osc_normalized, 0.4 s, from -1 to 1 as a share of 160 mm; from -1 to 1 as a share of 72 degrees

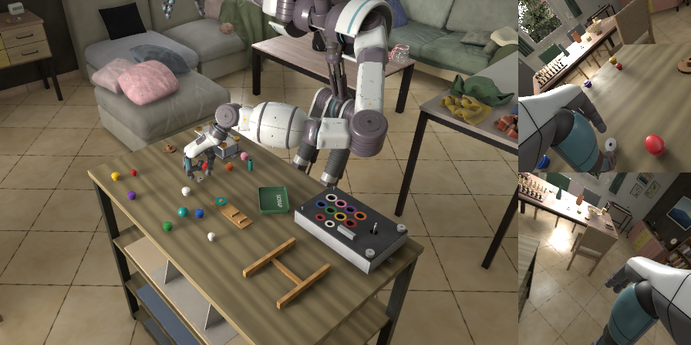R 419 -459 1312, -1 0 -100, 90 -44 -1, 119, tips 21 -14 152, 30 130 154, 6 130 155. L 747 85 940, -1 0 -100, -94 34 1, 21, tips 21 -29 153, 22 -88 155, 9 -54 93. Base. Camera 1390 1165 1862, -52 -61 -60, -76 65 0

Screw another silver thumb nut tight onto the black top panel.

[0.000, 0.000, 0.000, 0.000, 0.000, 0.000, -1.00, 0.000, 0.000, 0.000, 0.000, 0.000, 0.000, 0.000, 0.000, 0.000, 0.005, -0.003, -0.007, 0.000, 0.000, 0.000, 0.64, 0.000, 0.000, 0.000, 0.000, 0.000, 0.000, 0.000, 0.000, 0.000, 0.000, 0.000, 0.000]
